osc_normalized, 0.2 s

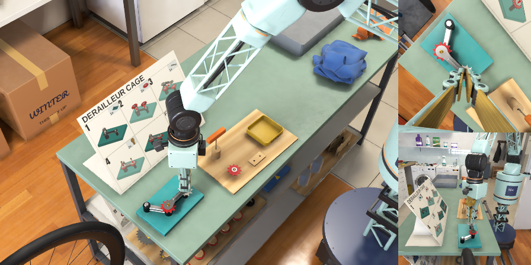R 703 -496 88, 0 0 -100, -77 -64 0, 6. Camera 1329 122 1385, -48 -43 -77, -68 74 1

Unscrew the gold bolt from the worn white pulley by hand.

[-0.002, 0.001, 0.001, -0.003, 0.001, 0.501, 1.00]
